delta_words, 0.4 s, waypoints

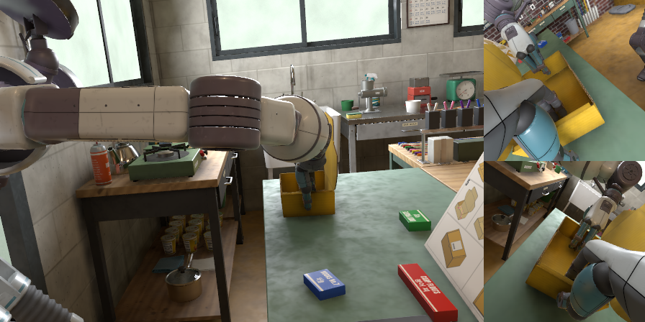R 153 420 1185, 1 100 1, 11 -1 99, 0, tips 23 48 151, 26 71 153, 9 56 77. L 170 435 1405, 1 100 4, 5 -4 100, 70, tips 21 -13 153, 30 -103 155, 5 -103 155. Base. Camera 1280, -2 23 97, 100 9 0

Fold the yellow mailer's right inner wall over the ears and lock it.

R right 2 down 27 near 1 tipleft 1t501515494i502486495m500499502 L right 1 down 19 away 4 tipaway 3t500500500i501500501m500500500 B500500500
